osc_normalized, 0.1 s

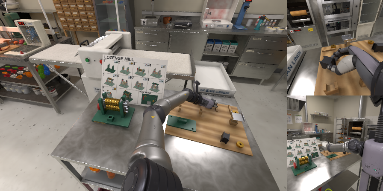R -216 -742 53, -47 -67 -57, -82 57 0, 21, tips 12 23 104, 20 56 105, 6 57 104, -8 34 51. Base. Head -78 40. Camera 67 -87 603, 16 -75 -65, -98 -21 0

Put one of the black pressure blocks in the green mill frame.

[0.000, 0.003, 0.041, 0.000, 0.000, 0.000, 0.85, -0.004, -0.023, 0.016, 0.003, 0.014, 0.006, 0.001, 0.015, 0.006, 0.000, 0.000, 0.000, 0.000, 0.000, 0.000, 0.000, 0.000]
